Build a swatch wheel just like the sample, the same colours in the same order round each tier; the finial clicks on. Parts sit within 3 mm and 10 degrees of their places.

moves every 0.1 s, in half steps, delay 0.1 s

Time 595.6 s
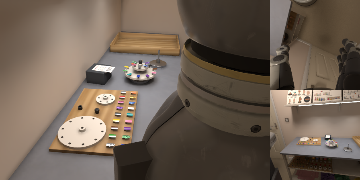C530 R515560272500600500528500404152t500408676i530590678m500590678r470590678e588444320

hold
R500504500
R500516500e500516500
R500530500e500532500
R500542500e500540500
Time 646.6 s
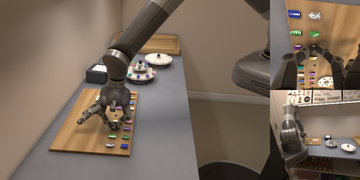C530 R483634413491600501401491507005t500483676i530625657m500511678r470621661e555493404

R502498500t500507498i500494505m500493497r500498501
R502490500i500493506r500495504
R502472504i500492506r500492506
R507454512i500492506r500492506
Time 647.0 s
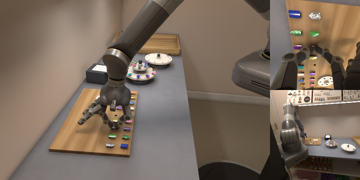C530 R483633413492600501401491507003t500484676i530619661m500511678r470618663e557491404

R518442541i500492506m500493497r500492506
R533442570500502498500i500492505r500492505
R543456594i500492505
R547472608500500496500i500492505r500496502
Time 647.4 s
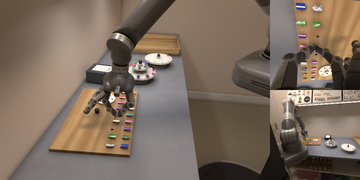C530 R487622421491600501401491507003t500484676i530611668m500511678r470609669e561482409

R551482612i500493504r500495503
R552484612500500496500e515474555
R551486610i500496502r500495502e515480553
R549486610500500496500e515484557
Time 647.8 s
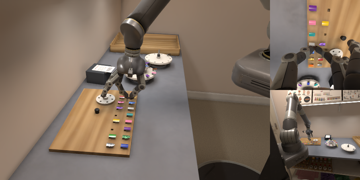C530 R498617446493600500400493507003t500484676i530602673m500511678r470603672e566475423

R551486612e517486557
R551486612500500496500
R551486610
R551486612
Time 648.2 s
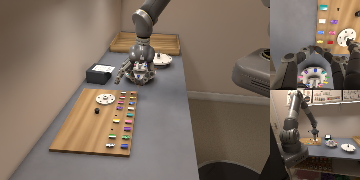C530 R510614470495600500400495507003t500484676i530600674m500511678r470600673e569471436

R551488612502500496500
R551486612
R549486610500502496500
R551486612
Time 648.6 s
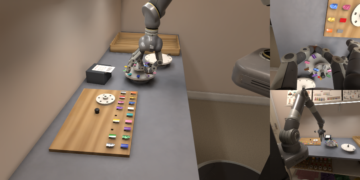C530 R521611495497600500400497507003t500484676i530600674m500511678r470600673e574470449

R551488612500500498500e510510550
R551486610502500498500
R549486610502500496500
R551486612
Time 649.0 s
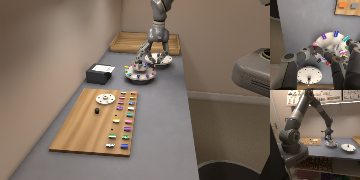C530 R534607523500600500400500508003t500484676i530600674m500511678r470600673e577473464

R551488612500500498500
R551488612500500498500
R549494610
R549502610502500498500
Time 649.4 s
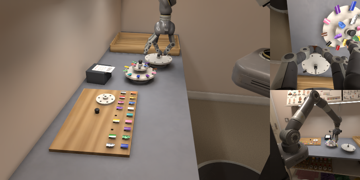C530 R546605548501600499400502507003t500484676i530600674m500511678r470600673e581479478

R551514610502500496500e505552564
R551526608e505562568
R547538602
R543544592502500500500
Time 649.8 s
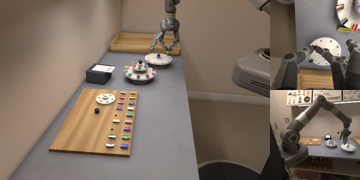C530 R556608569504600499400504507003t500484676i530600674m500511678r470600673e582489490

R531540571502500498500
R520530545
R509516522
hold
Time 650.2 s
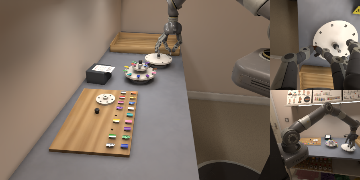C530 R563617586505600499400505507003t500484676i530600674m500511678r470600673e585503502

hold
hold
hold
R500512498
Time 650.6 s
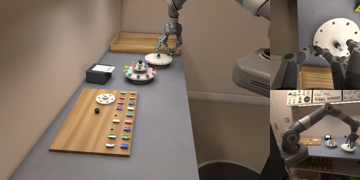C530 R563617586505600500400505507003t500484676i530600674m500511678r470600673e585503502

R498524494
R498524494500498500500
R500518498
R502514500
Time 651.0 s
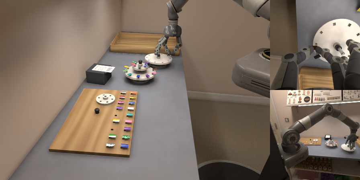C530 R563621586505600500400505507003t500484676i530600674m500511678r470600673e585504503

R500512500
R498510500
R500510500
hold
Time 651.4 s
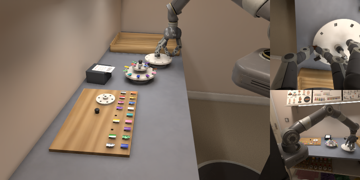C530 R563624586505600500400505507003t500484676i530600674m500511678r470600673e585506503

R500502500
hold
hold
R500500506498490500500
R501500516498478500500
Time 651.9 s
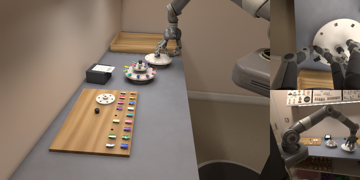C530 R563624586505600500400505505003t500484676i530600674m500511678r470600673e585507504

R499500528500462500500
R496500536502450500500
R492500538500446500500
R488500537500446500500
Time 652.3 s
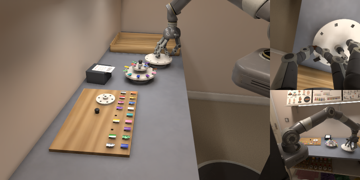C530 R563624591505600501402505479003t500484676i530600674m500511678r470600673e588510507

R489500529502458502500
R491498518500472502500t500505498
R494500508500486500500t500503498i500506497m500497497r500506497
Rt500499499i500515491m500503499r500514492
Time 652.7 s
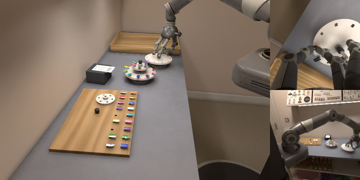C530 R560624598504600502414504449003t500484676i530600674m500511678r470600673e590517511

Rt500496500i500516490m500507500r500521486
Rt500495500i500516489m500507501r500519487
Ri500513490
Rt500498500m500502500
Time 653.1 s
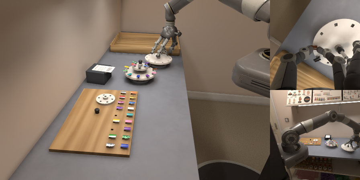C530 R560624598504600502415504447013t500481676i530619662m500517678r470622659e590517511

hold
hold
hold
R500476496
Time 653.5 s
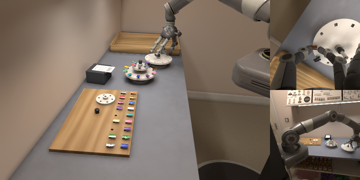C530 R560624598504600502415504447015t500480676i530625657m500518678r470624657e590517511

R495454484500502500500
R484448455500506502500e484432465
R470456421498508502500
R461470398498510500500
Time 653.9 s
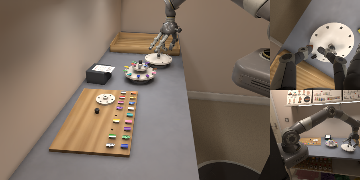C530 R556615588502600502413503451015t500480676i530625657m500518678r470624657e588503504

R460486386498512500500
R458496382498512502500
R456498380498512502500
R456498380498512502500
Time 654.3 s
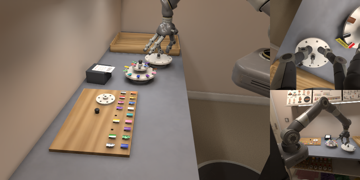C530 R548613565501600502409502458015t500480676i530625657m500518678r470624657e584490493

R456500380496512502500e477458433
R458500382496512500500e477464433
R458500382498512500500
R458500382498512502500
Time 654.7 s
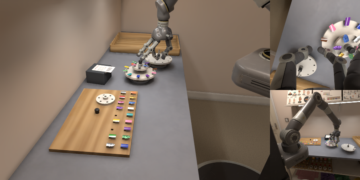C530 R537613535500600501405500468015t500480676i530625657m500518678r470624657e579477474

R456500382498512502500
R456500382498512502500
R456500380498512502500
R458500380498512502500e487482433
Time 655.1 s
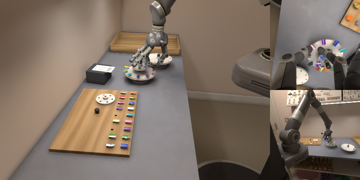C530 R528613508498600500403498478015t500480676i530625657m500518678r470624657e576472459

R458500382498512502500e487486433
R456504382498512504500e487490437
R456508380498512504500
R458514382498510502500
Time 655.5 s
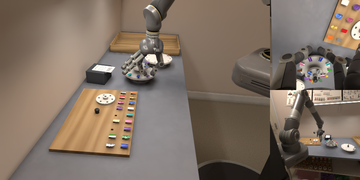C530 R518614482495600500401495487015t500480676i530625657m500518678r470624657e573469444

R458520384500510502500
R458526384500512502500
R458528384498512504500
R458532386498512504500
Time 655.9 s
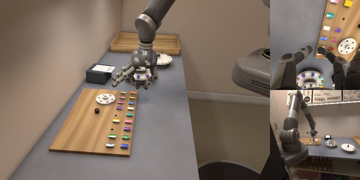C530 R509619455494600500400494496015t500480676i530625657m500518678r470624657e568472430

R459534388500512502500
R461534388500510502500e476534425
R463532396498510504500e483532429
R472524419500508504500e487526447
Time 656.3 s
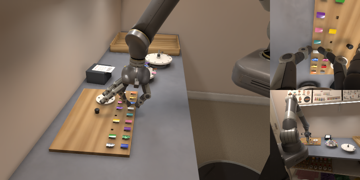C530 R500627431492600501400492505015t500480676i530625657m500518678r470624657e563479414

R481516447500504502500e492518466
R491508472
hold
hold
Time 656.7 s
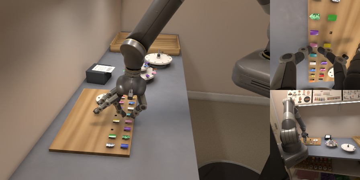C530 R497629423492600501401492507015t500480676i530625657m500518678r470624657e562482409

R500500502
R500502500
R500512502
R500522504
